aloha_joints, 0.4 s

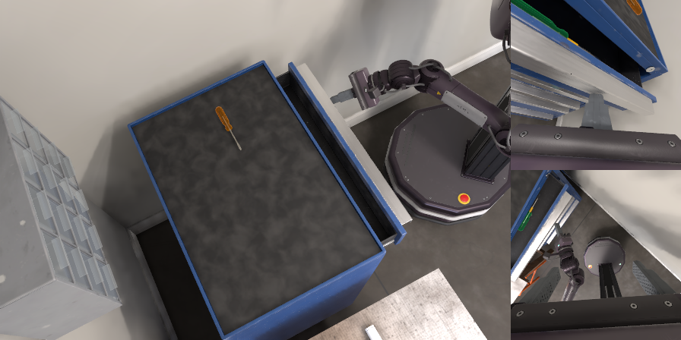R joints 152 -14 -122 65 -84 73 154, 438 73 1329, 0 0 -100, 0 -100 0, 110. L joints -20 20 -24 117 46 -37 -130, 483 262 913, 81 29 -51, 57 -57 59, 0. Torso joints 802. Camera 356 1026 2159, 21 -35 -91, -94 -31 -10
[-0.347, 0.344, -0.418, 2.042, 0.795, -0.646, -2.277, 0.00, 2.648, -0.245, -2.124, 1.135, -1.469, 1.272, 2.684, 1.00, 0.802]

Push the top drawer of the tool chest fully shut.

[-0.293, 0.380, -0.330, 1.985, 0.661, -0.686, -2.174, 0.00, 2.648, -0.246, -2.126, 1.134, -1.469, 1.273, 2.683, 1.00, 0.802]
